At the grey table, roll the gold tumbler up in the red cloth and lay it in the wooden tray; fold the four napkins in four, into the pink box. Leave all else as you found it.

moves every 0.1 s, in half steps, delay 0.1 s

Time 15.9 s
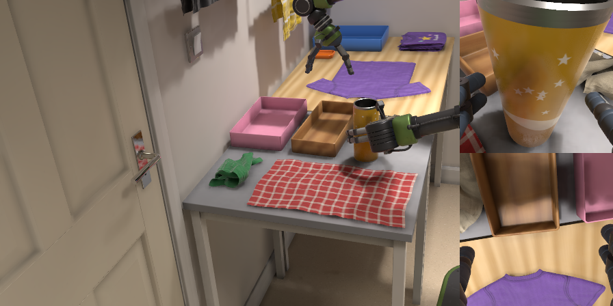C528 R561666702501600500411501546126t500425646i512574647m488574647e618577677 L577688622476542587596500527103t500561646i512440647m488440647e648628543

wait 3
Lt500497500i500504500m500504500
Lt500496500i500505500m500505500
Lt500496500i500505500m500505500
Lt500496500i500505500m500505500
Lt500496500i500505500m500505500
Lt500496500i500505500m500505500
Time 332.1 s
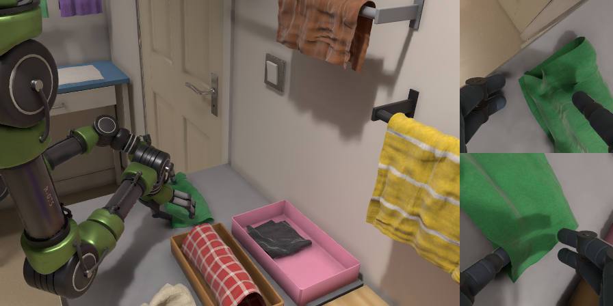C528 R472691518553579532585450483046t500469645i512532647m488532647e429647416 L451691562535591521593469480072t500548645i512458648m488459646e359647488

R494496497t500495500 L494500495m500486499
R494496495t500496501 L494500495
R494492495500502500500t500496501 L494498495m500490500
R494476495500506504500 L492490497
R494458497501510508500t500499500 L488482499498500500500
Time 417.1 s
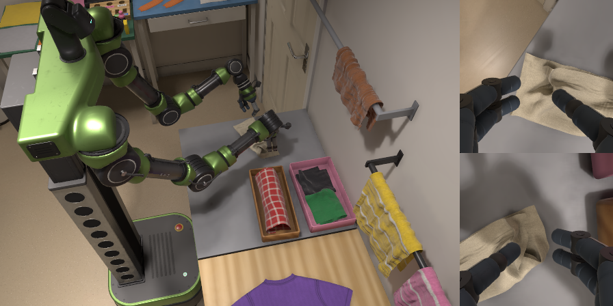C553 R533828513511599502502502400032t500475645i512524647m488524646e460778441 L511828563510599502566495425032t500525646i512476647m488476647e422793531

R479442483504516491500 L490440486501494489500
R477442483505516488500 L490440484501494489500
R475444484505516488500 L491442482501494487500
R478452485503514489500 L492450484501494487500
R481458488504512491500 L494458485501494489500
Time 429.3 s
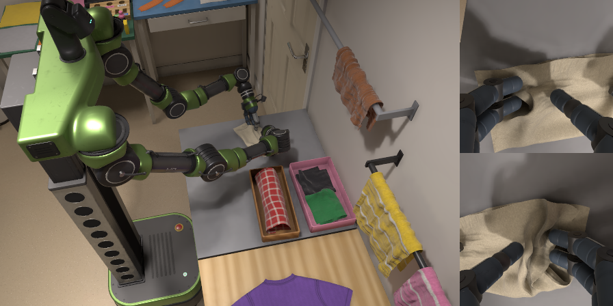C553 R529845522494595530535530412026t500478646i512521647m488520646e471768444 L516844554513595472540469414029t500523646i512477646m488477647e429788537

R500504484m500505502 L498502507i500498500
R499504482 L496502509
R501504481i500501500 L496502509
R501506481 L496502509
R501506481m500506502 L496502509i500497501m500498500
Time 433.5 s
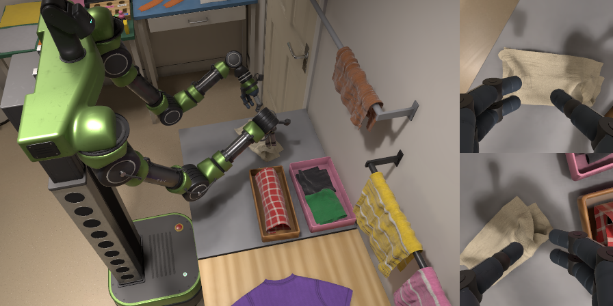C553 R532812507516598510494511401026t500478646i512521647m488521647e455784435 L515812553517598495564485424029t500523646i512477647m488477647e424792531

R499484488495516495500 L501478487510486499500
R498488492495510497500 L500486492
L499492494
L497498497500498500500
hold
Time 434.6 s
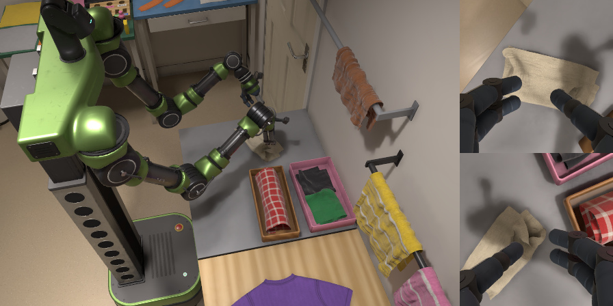C553 R532808505520598503482507402026t500478646i512521647m488521647e453784436 L516807551517599503571490431029t500523646i512477647m488477647e424792528

R497452497e500454500 L497452497e502454500
R497440497e502448501 L497440497e504448501
R497436497e505446503 L500436498e507446502
R500440498e503446503 L500440498e507446502
R500446498e502448501 L500446498e502448501
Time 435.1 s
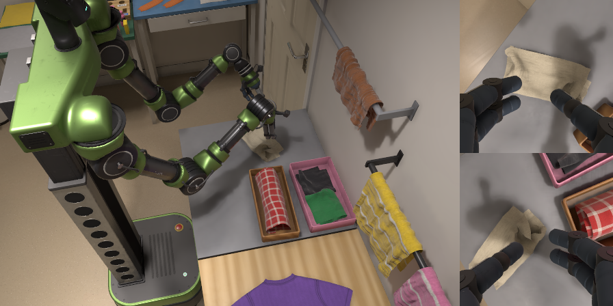C553 R532797505520598503482507402026t500478646i512521647m488521647e454774436 L516797551517599503571490431029t500523646i512477647m488477647e424783528

R500448498e502448501 L498448499e502448500
R498448499e502448500 L498448499e502448501
R498450499e500448500 L498450499e502448500
R498448499e500448500 L497448497e502448500
R498448499e502448500 L499446496e502448500
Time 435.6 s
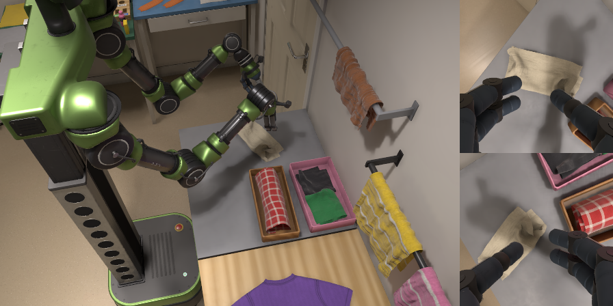C553 R532785505520598503482507402026t500478646i512521647m488521647e454763436 L516785551517599503571490431029t500523646i512477647m488477647e424771528

R500448498e502448500 L499448496e502448500
R500448498e502448500 L500448498e502448501
R499448496e502448500 L498450499e502448501
R497446497e502448500 L498446499e502448501
R497448497e500448500 L498448499e502448501
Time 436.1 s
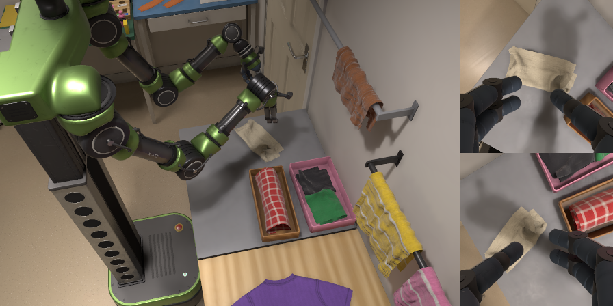C553 R532774505520598503482507402026t500478646i512521647m488521647e454752436 L516774551517599503571490431029t500523646i512477647m488477647e424760528

R498450499e500448500 L497448497e502448500
R498448499e502448501 L497446497e502448501
R498448499e502448501 L499448496e502448501
R497450497e500450500 L500450498e502448500
R499458496e500450498 L500458498e500450498
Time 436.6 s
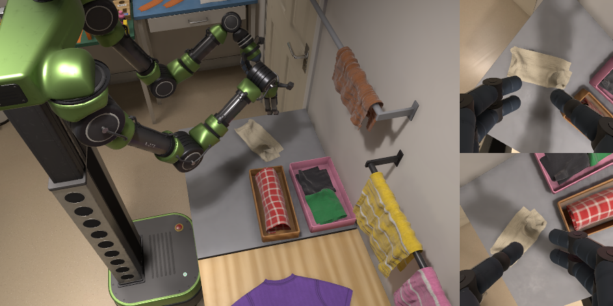C553 R532763505520598503482507402026t500478646i512521647m488521647e454740436 L516762551517599503571490431029t500523646i512477647m488477647e424749528

R499468496e500460498 L498468499e498458499
Re500474500 Le498476499
hold
R498498499
hold
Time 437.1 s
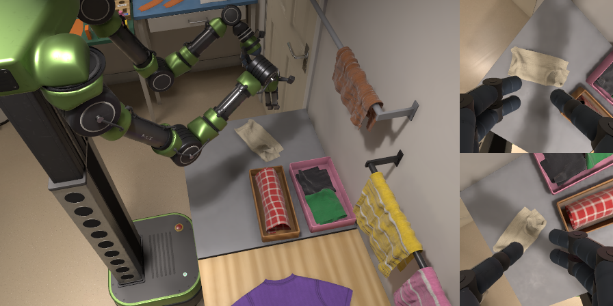C553 R532757505520598503482507402026t500478646i512521647m488521647e453733436 L516757551517599503571490431029t500523646i512477647m488477647e424741528

hold
L497496497
R497496497t500499500i500501500m500501500 Lt500502500i500499500
R498492492501502498500t500490500i500509500m500509500 L498492492t500510500i500491500m500491500
R500486485t500483500i500517500m500517500 L502484485500498498500t500515500i500485500m500485500
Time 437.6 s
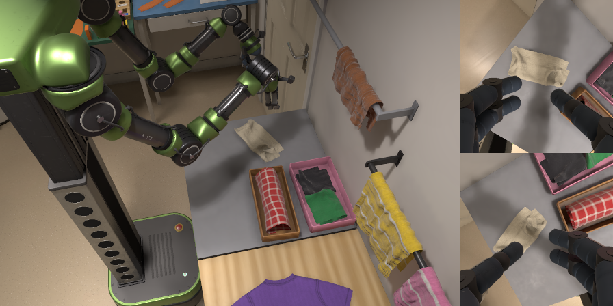C553 R532757505520598503482507402027t500477646i512522647m488522647e453733436 L516757551517599503571490431031t500524646i512476647m488476647e424741528

R504476476502506500500 L506474474i500487500
R506466467502508500500 L508464465501496496500
R510454458504510499500 L512454456501494496500m500497500
R512444450503512497500 L515444447500492494500
R513438445503514497500 L518438440499492494500
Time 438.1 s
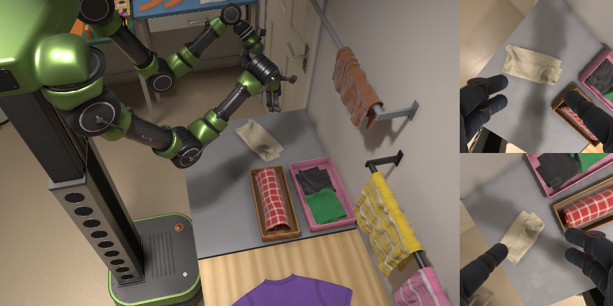C553 R534750499522598504477509403059t500461646i512538647m488538647e454734434 L518750545519598503573488433058t500538646i512463647m488462647e425741527

R514438443504514499500 L519436437499492494500
R515436445506514499500 L520436439499494496500
R517436446504514499500 L520436441499494496500
R517436446504514499500 L522434441499492496500
R517436446504514499500 L522436441499492496500
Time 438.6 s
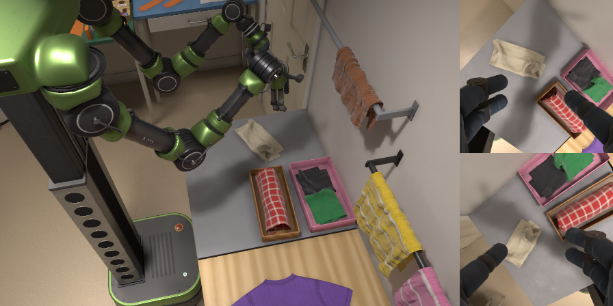C553 R538737487523597505467513406060t500461646i512538647m488538647e457733431 L523736532522597504576485437059t500538646i512462647m488462647e431739524

R518436448504514499500 L523436443499492496500
R520436448502514500500 L523434443500494498500
R520436449502514501500 L525434444500494498500
R520434449502514501500 L527434444498492499500
R519434452502514501500 L526436446498492499500
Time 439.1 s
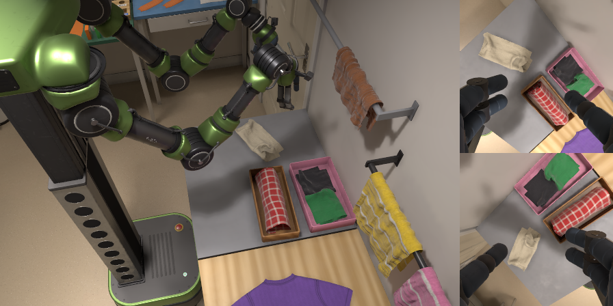C553 R543723476524597505457515411060t500461646i512538647m488538647e463730430 L529722520524597505579484441059t500538646i512462647m488462647e441734520

R519432452502514500500 L526434446498492500500
R519432452502514500500 L524432447500494500500
R519432452502514500500 L524430447500494500500
R517432454500514502500 L524430449498494500500
R517432454500514502500 L525430450498494500500
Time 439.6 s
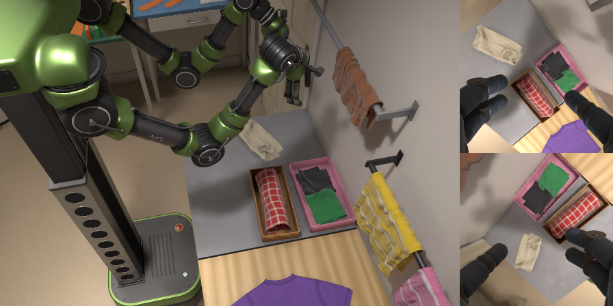C553 R548708466524597504448517416060t500461646i512538647m488538647e472724428 L535708508523597505582483446059t500538646i512462647m488462647e453725514

R518432456501514504500 L525432450499494502500
R520430456503514503500 L527430452499494502500
R522430457503514503500 L527430452499494502500
R524430457503514503500 L529432451497494503500
R525432459503514503500 L533434452497494503500
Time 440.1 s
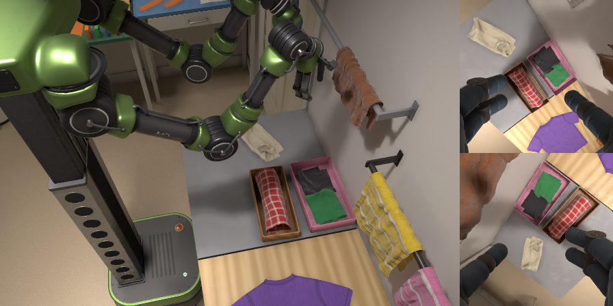C553 R553693456522598504439517423060t500461646i512538647m488538647e482714426 L542693497521598505585484450059t500538646i512462647m488462647e465713507

R528434458503514505500 L538436453497494503500
R533438459501514506500 L543438456499494502500
R541442459501514506500 L549444457497494505500
R551450464501512506500 L559452462497494505500
R561458470502510508500 L568462468496494507500
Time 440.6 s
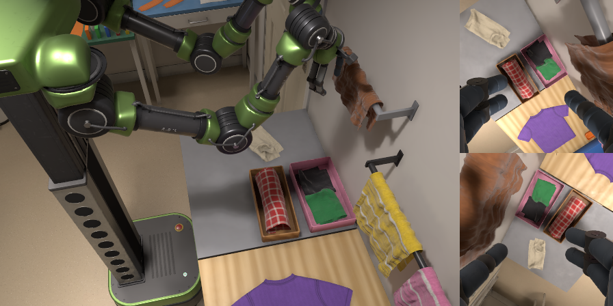C553 R561680447518598503430515430060t500461646i512538647m488538647e492702423 L552680487517598504588486455059t500538646i512462647m488462647e474698501

R569466478501508510500 L574470475498494507500
R575474485499506511500 L580476482498496509500
R570480491498506509500 L575482487498496509500
R563486494498504507500 L566486492498498507500
R547490496499502504500 L551490497497498505500
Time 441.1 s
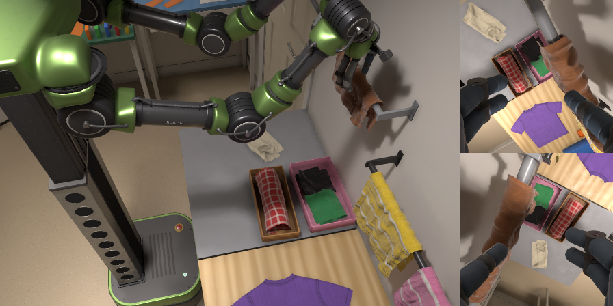C553 R577674442510600502425509434060t500461646i512538647m488538647e500685420 L569674481509600503591493458059t500538646i512462647m488462647e482677498

R535494499499502504500 L535494499
R518496499 L519496501499498502500
R506496500
hold
hold
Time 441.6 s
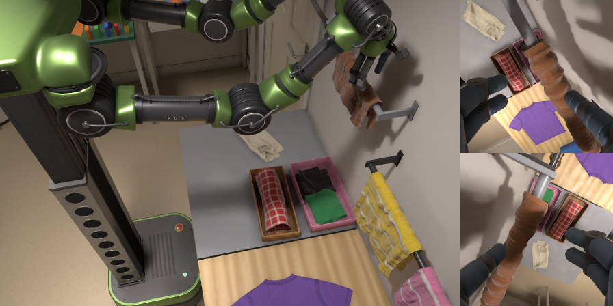C553 R583673442507600501424506435060t500461646i512538647m488538647e503677419 L576673481506600502591495459059t500538646i512462647m488462647e484665498

hold
hold
hold
R495498505 L495498503
R496498507 L493498506
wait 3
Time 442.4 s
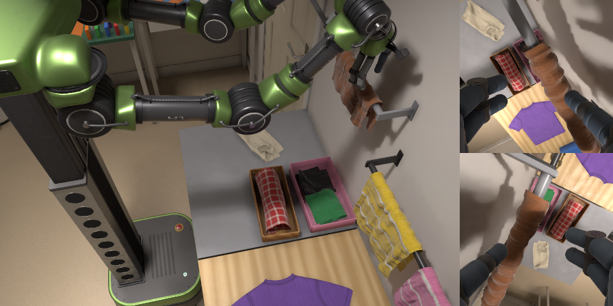C553 R583673442507600501424506435060t500461646i512538647m488538647e503677420 L576673481507600502591495459059t500538646i512462647m488462647e484666498

hold
R498500500 L498502500
R500504500 L500504500
R504508501499500502500 L504508501
R506512500 L506512500499500502500
R510516499499498502500 L509516502
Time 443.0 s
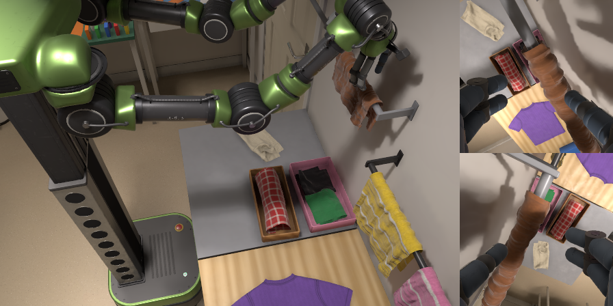C553 R584674442507600501424506435060t500461646i512538647m488538647e503677420 L577674481507600502591495459059t500538646i512462647m488462647e484666498

R512520499499498502500 L511520501499498502500
R513524501 L511524501499498502500
R509524502501500504500 L509526502499498502500
R504526501 L504526501
R500526502 L500526502499500502500
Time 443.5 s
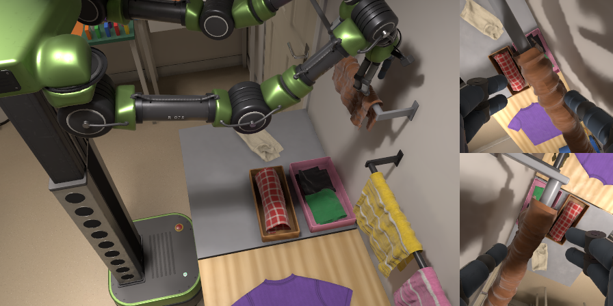C553 R587679442504600501425504434060t500461646i512538647m488538647e503676419 L580679481504600501592497460059t500538646i512462647m488462647e484663499

R499528502498500500500 L496528501
R497528503499500502500 L497530503
R497530503 L497530503
R498528500 L497528503500500502500
R498526500 L496524501
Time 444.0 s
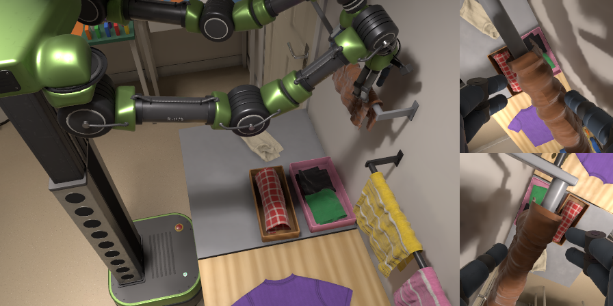C553 R588685442502600500425502434060t500461646i512538647m488538647e502679419 L581685481503600500592498460059t500538646i512462647m488462647e484666499

R496520501 L494520501
R496516501 L494516501
R494510501 L494512501
hold
hold
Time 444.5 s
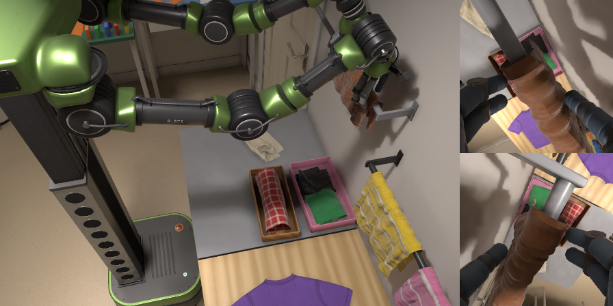C553 R588690442502600500425502434060t500461646i512538647m488538647e502682419 L581690481502600501592499460059t500538646i512462647m488462647e484668499

hold
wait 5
R496498501t500509500i500491500m500492500 Lt500491500i500508500m500509500
Rt500512500i500488500m500488500 Lt500488500i500512500m500512500
Rt500512500i500488500m500488500 Lt500487500i500512500m500512500
Rt500511500i500488500m500488500 Li500512500m500511500
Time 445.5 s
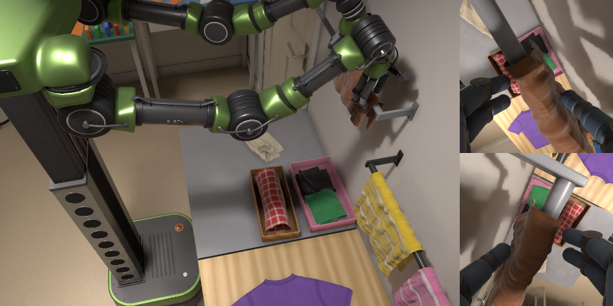C553 R588691442502600500425502434048t500467646i512532647m488533647e501682419 L581691481502600501592499460047t500532646i512468647m488468647e484668499

Rt500507498i500494499m500495499 Lt500492498i500505499m500506499
Rt500504500i500497500m500497500 Lt500496500i500503500m500503500
Rt500507498i500496499m500496499 Lt500492498i500505499m500505499
R494498501t500515495i500489497m500489497 Lt500483494i500513496m500512496
Rt500524490i500482494m500483494 Lt500474489i500521493m500519493
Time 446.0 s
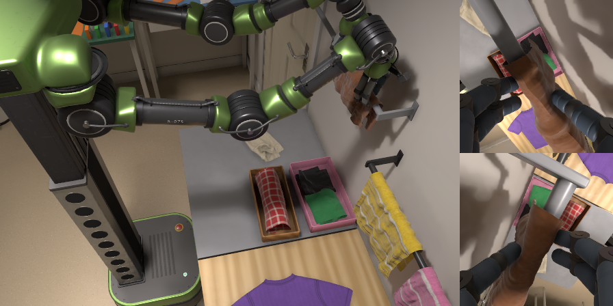C553 R589691442502600501425502434030t500476646i512523647m488523646e501682419 L581691481502600501592499461030t500524646i512475647m488478647e484668499

Rt500524490i500481494m500485495 Lt500476489m500515494
Rt500521492i500482494m500492497 L490498502t500480492i500519494m500507498
Rt500517494i500483495m500498500 Lt500484494i500517495m500502500
Rt500514495i500484495m500500501 Lt500487496i500516496m500500501
Rt500510497i500487496m500502501 L490502502t500488496i500514496
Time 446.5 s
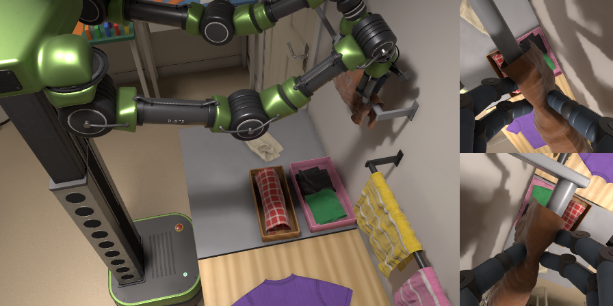C553 R589690442503600501424502435017t500482643i512523647m488509642e502682419 L582690481502600500592498462019t500519644i512475647m488490643e484668499

R492506500t500506499i500491497m500505502 Lt500489497i500513497m500498501
R492506500499498502500t500502500i500493498m500507502 Lt500491498i500512497m500498501
Lt500492498i500511497m500497501
R492508502t500503500 Lt500492498i500510498m500497501
Ri500494499m500502501 L493504504t500493498i500509498m500497501
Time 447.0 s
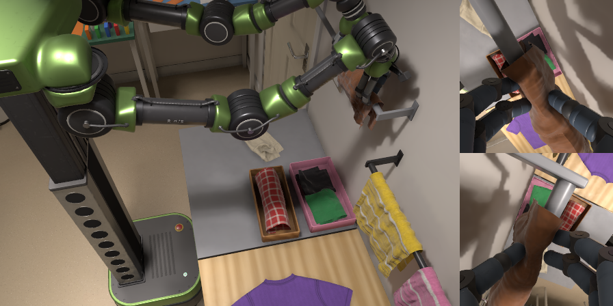C553 R589690442502600501424502435022t500480644i512523647m488515645e502682419 L581690481502600501592498461021t500520645i512476647m488488644e484668499

Rt500506499
R495506503t500507498i500493498m500499500 Lt500494499i500509498
Rt500509498i500492498 Lm500499500
Ri500491498m500497499
Rt500510497 Li500508498m500499500
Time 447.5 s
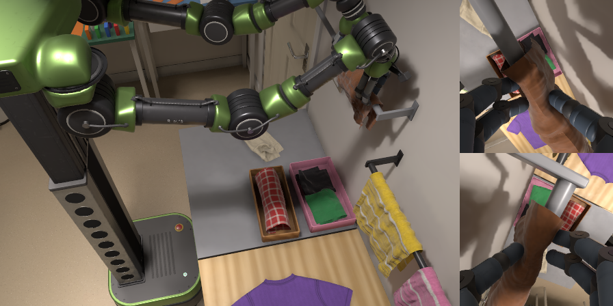C553 R589690442502600500424502435024t500479645i512523647m488516645e502681419 L581690482502600500592498461023t500521645i512476647m488485645e484668499

Ri500490497m500498499 L492504502
Ri500491498m500499500
Rt500508498
Rm500501500
Ri500491498
Rt500511497i500488497m500498499 Lt500489496i500511497m500503499
R492504502t500514495i500486496m500495498 Lt500485495i500514496m500506498
R492502502 L492502502
R492500502t500514495m500497499 L492500502i500515496
L490498502
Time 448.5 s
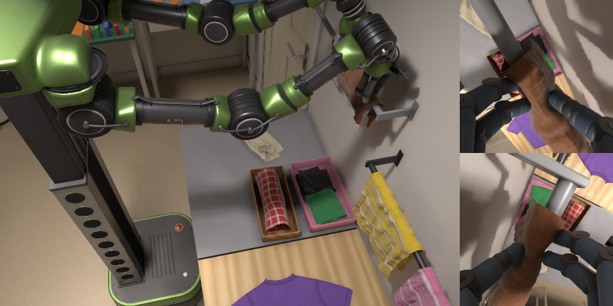C553 R589690442502600500424502435020t500480644i512523647m488511643e502681419 L581690482502600500592498461021t500520645i512476647m488489643e484668499

R492498502 Lt500486495
L490496502
R492496500 Lt500486495m500501500
Rt500511496m500501500 L490496502
R492498500t500506499i500490498m500504502 Lt500492498i500512497m500498501
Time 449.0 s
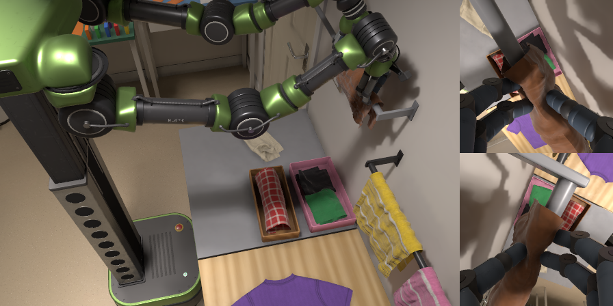C553 R589690442502600500424502435017t500482644i512523647m488510643e502681419 L581689482502600500592498461017t500518644i512477647m488490643e484668499

R494500501t500501501i500495499m500506503 L492502502t500497500i500507498m500495502
R496502501 Lt500498500i500505499m500494502
R496502501t500502500i500497499 L494502501
R496502501m500501500 Lm500498501
L494500501
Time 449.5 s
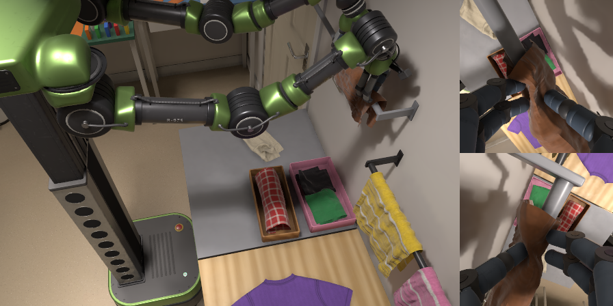C553 R588688442502600500424502435016t500483644i512518646m488516646e502680419 L581688482502600501592498461016t500517644i512481646m488486645e484667499

R494500501i500497500m500499500
R494498501 L494498501
L494498501
R496498501t500503500i500497500 L494498501498500500500
R496496501t500504499i500497499m500498499 L494496501
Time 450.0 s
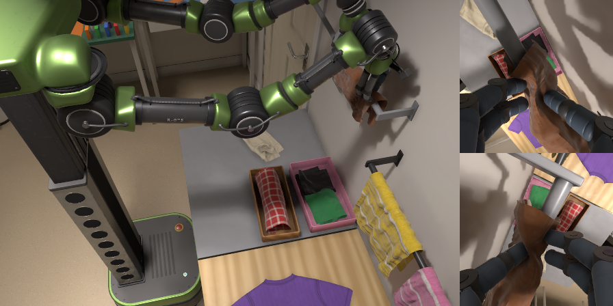C553 R588688442502600500424501435015t500484644i512517646m488515646e502680419 L581688482502600501592498461016t500516644i512482646m488485646e484666499

Rt500505499i500496499 Lm500501500
R496496501i500496499m500497499 L494494501i500503499
R496496501t500502500i500497499m500499500 Lt500498500
R494496501 L494494501
R494496501 L494494501t500498500i500503500m500501500
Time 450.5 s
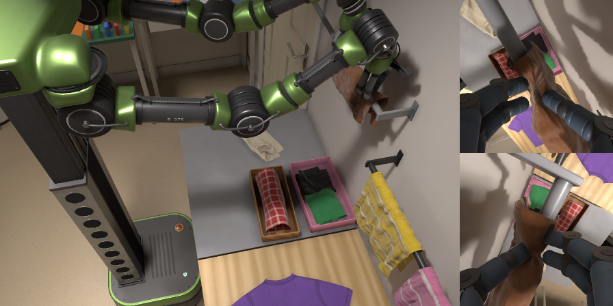C553 R588687442501600500424501435010t500486644i512515646m488513645e502679419 L581687482502600500592498461012t500515644i512484645m488486646e484666500

R494494501t500502500i500498500 Lt500497499m500502499
L494494501i500503499
R496494501500498500500i500499500m500499500 Lt500497499m500503499
R496494501t500502499i500498500m500498500 L494494501t500498500i500502500m500502500
R496494501t500503499i500497499m500497500 Lt500498500i500502500m500502500
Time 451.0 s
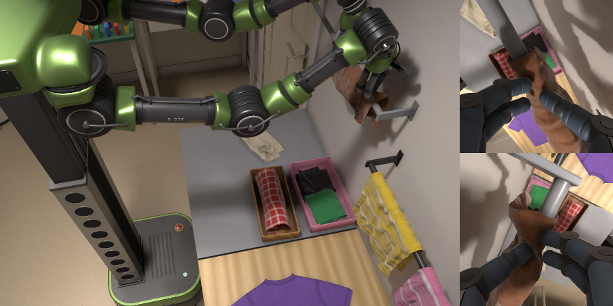C553 R588687442501600500425501434008t500488644i512513645m488513645e502679419 L581686482502600500592498461007t500511643i512487645m488488645e484665500

R497494503 L494494501t500497500i500503500m500503500
R497494503t500504499i500496499m500497499 Lt500501503i500501502m500501502
Rt500500503i500499502m500499502 Lt500501503i500501502m500501502
Rt500499503m500499502 Lt500500502i500502501m500502501
Rt500500503i500499502m500499502 Lt500496500i500505500m500504500
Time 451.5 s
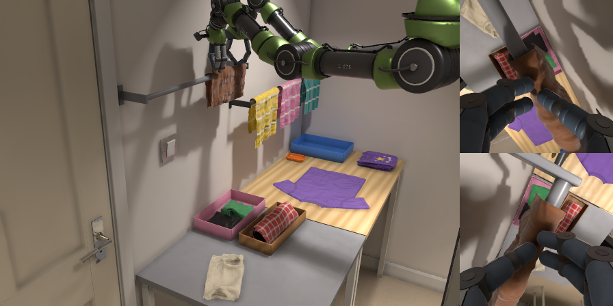C522 R507573670499600501600501501001t500492643i512509645m488510645e587565632 L487573636499600501456498590004t500510645i512489646m488490646e549552559

Rt500504500i500496500m500495500 Lt500495500i500505500m500505500
Rt500506500i500495500m500494500 Li500505500m500504500
Rt500506500i500495500m500494500 Lt500497499i500503499m500502499
Rt500505500i500495500m500495500 Lt500491496i500507497m500507497
Ri500494500m500495500 Lt500486493i500511495m500511495
